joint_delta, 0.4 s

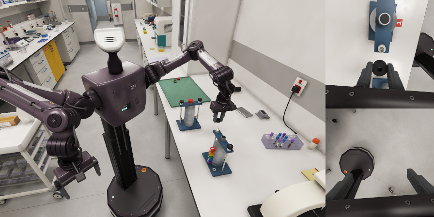R joints 15 133 -9 131 -66 37 130, 324 -378 314, 0 0 -100, 0 -100 0, 110. L joints 132 49 -132 94 -81 26 91, 500 327 281, -1 0 -100, -59 -80 1, 29. Torso joints 862. Base. Camera 773 -422 901, -55 59 -59, 73 68 -1

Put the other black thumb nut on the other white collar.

R504500498502499500500500 L462464515473525499519493 B500500500
